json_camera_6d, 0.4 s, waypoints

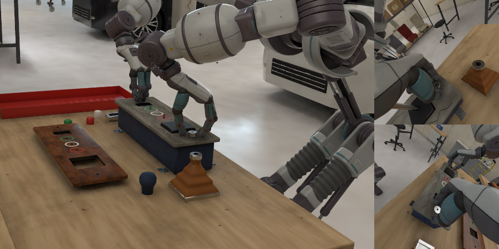R -170 -106 1852, -7 95 31, 52 30 -80, 32, tips 22 32 153, 29 84 155, 5 85 154. L 16 16 1511, -7 95 31, -99 -4 -9, 33, tips 21 -31 153, 30 -84 154, 6 -85 154. Base. Camera 606, 6 -95 -31
{"right": {"position": [-0.170, -0.106, 1.852], "rotation": [0.852, -0.104, 0.514, 0.520, 0.296, -0.802], "gripper": 0.032, "thumb": [0.022, 0.032, 0.153], "index": [0.029, 0.084, 0.155], "middle": [0.005, 0.085, 0.154]}, "left": {"position": [0.016, 0.016, 1.511], "rotation": [0.076, 0.311, -0.947, -0.995, -0.038, -0.093], "gripper": 0.033, "thumb": [0.021, -0.031, 0.153], "index": [0.030, -0.084, 0.154], "middle": [0.006, -0.085, 0.154]}, "base": [0.000, 0.000, 0.000]}

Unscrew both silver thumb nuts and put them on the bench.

{"right": {"position": [-0.170, -0.106, 1.852], "rotation": [0.838, -0.112, 0.535, 0.542, 0.293, -0.788], "gripper": 0.022, "thumb": [0.022, 0.037, 0.153], "index": [0.029, 0.077, 0.155], "middle": [0.006, 0.081, 0.154]}, "left": {"position": [0.015, 0.016, 1.511], "rotation": [0.079, 0.307, -0.948, -0.995, -0.038, -0.095], "gripper": 0.025, "thumb": [0.022, -0.035, 0.153], "index": [0.030, -0.080, 0.154], "middle": [0.006, -0.080, 0.154]}, "base": [0.000, 0.000, 0.000]}
